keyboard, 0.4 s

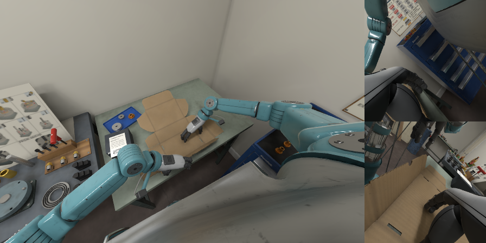R 59 599 362, -2 100 0, -88 -2 -48, 90, tips 15 -6 124, 21 99 125, 4 99 125. L -19 519 153, 10 99 5, -95 11 -29, 78, tips 15 -1 124, 21 -93 125, 4 -93 125. Base. Head -26 52. Camera 615, 0 79 62, 100 0 0

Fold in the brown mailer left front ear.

R> thumb -1 -1 1 L> a1 s1 q1 l1 z2
